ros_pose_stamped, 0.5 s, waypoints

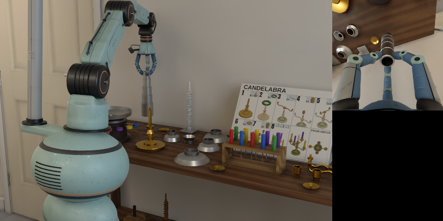R 610 175 282, 0 0 -100, 76 66 0, 27, tips 0 -23 145, 18 11 145, -18 11 145. Base. Camera -1218 -1047 626, 83 50 -24, 52 -85 0
pose: {position: {x: 0.6102, y: 0.1746, z: 0.2824}, orientation: {x: -0.415, y: -0.910, z: 0.000, w: 0.001}}
gripper: {position: 0.0273}
thumb: {thumb_x: 0.0000, thumb_y: -0.0226, thumb_z: 0.1451}
index: {index_x: 0.0181, index_y: 0.0109, index_z: 0.1448}
middle: {middle_x: -0.0183, middle_y: 0.0107, middle_z: 0.1448}
base: {forward: 0.0000, left: 0.0000, turn_left: 0.000}

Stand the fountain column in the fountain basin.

pose: {position: {x: 0.5186, y: 0.1941, z: 0.3508}, orientation: {x: -0.391, y: -0.920, z: 0.000, w: 0.004}}
gripper: {position: 0.0127}
thumb: {thumb_x: 0.0000, thumb_y: -0.0048, thumb_z: 0.1362}
index: {index_x: -0.0037, index_y: -0.0030, index_z: 0.1309}
middle: {middle_x: 0.0017, middle_y: -0.0012, middle_z: 0.1329}
